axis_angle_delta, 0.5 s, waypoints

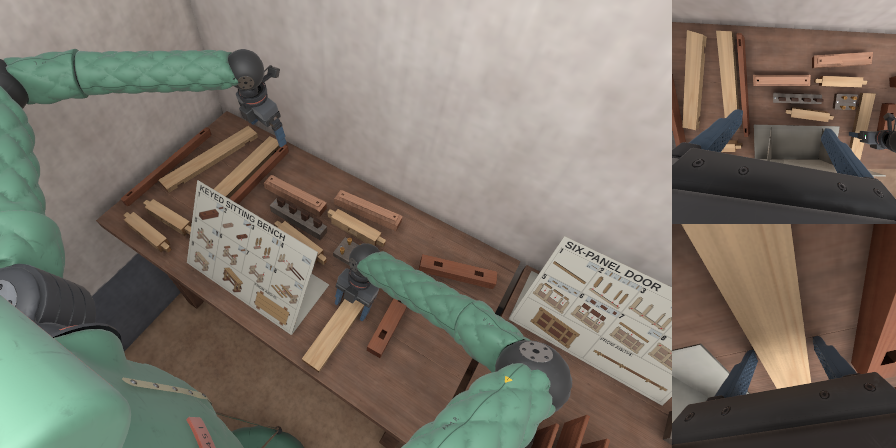R 597 93 17, -30 -6 -95, 19 -98 0, 78. L 691 509 382, 14 0 -99, 0 -100 0, 110. Base. Camera 234 -222 1193, 38 40 -83, 71 -70 -1

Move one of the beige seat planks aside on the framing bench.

right position: 0.1 0.0 0.0; rotation: -0.38 0.92 0.12 0.2; gripper: 4.8
